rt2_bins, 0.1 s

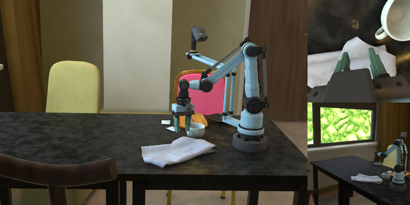R 262 -188 79, 0 1 -100, -98 22 0, 45. Camera 1416 1206 717, -56 -79 -27, -82 57 2

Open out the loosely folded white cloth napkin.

0 128 128 128 128 128 128 133
